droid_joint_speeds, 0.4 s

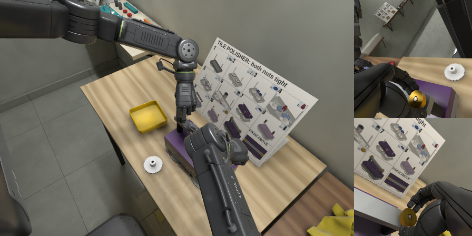R joints 39 30 -72 99 7 -78 83, 506 -100 171, 3 0 -100, 97 -22 3, 32, tips 13 17 104, 20 62 105, 5 61 106, -8 34 56, -18 33 50. L joints 61 25 -87 56 112 -74 -103, 497 113 170, -3 0 -100, 56 83 -2, 30, tips 13 -18 105, 20 -61 106, 5 -61 106, -8 -34 56, -18 -33 50. Torso joints 942. Base. Camera 213 -239 724, 38 49 -79, 80 -60 0

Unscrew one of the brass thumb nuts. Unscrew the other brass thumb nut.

[0.11, 0.21, -0.11, 0.05, 0.28, 0.55, -0.59, 0.89, 0.005, 0.055, -0.020, -0.003, -0.027, -0.007, -0.001, -0.028, -0.011, 0.000, 0.000, 0.000, 0.000, 0.000, 0.000, -0.09, 0.30, 0.04, 0.47, -0.10, 0.56, 0.74, 0.90, 0.005, -0.051, -0.019, -0.003, 0.026, -0.010, 0.000, 0.023, -0.011, 0.000, 0.000, -0.005, 0.002, 0.000, -0.004, 0.000, 0.000, 0.000, 0.000]
